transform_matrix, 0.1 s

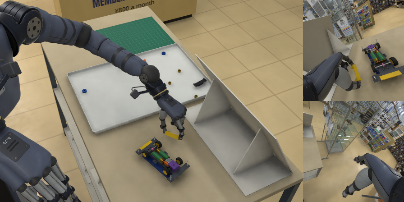R 473 -189 468, 0 0 -100, 100 0 0, 96, tips 15 -12 123, 21 106 124, 4 106 125, -13 107 122, -28 104 102. L 510 359 45, 18 -23 -96, -95 22 -23, 37, tips 14 -11 124, 15 -80 125, 6 -45 62, -10 -43 56, -22 -42 51. Base. Camera 789 -418 1010, -30 65 -70, 91 42 0
right matrix: 0.001 1.000 -0.001 0.473 1.000 -0.001 0.000 -0.189 0.000 -0.001 -1.000 0.468; gripper: 0.096; thumb: 0.015 -0.012 0.123; index: 0.021 0.106 0.124; middle: 0.004 0.106 0.125; ring: -0.013 0.107 0.122; little: -0.028 0.104 0.102
left matrix: -0.261 -0.948 0.184 0.510 -0.948 0.216 -0.233 0.359 0.181 -0.235 -0.955 0.045; gripper: 0.037; thumb: 0.014 -0.011 0.124; index: 0.015 -0.080 0.125; middle: 0.006 -0.045 0.062; ring: -0.010 -0.043 0.056; little: -0.022 -0.042 0.051
base: 0.000 0.000 0.000

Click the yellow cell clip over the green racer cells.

right matrix: 0.001 1.000 -0.001 0.472 1.000 -0.001 0.000 -0.189 0.000 -0.001 -1.000 0.468
left matrix: -0.162 -0.970 0.181 0.510 -0.939 0.095 -0.330 0.363 0.303 -0.224 -0.926 0.044; gripper: 0.021; thumb: 0.015 -0.022 0.123; index: 0.016 -0.068 0.124; middle: 0.006 -0.045 0.063; ring: -0.011 -0.044 0.055
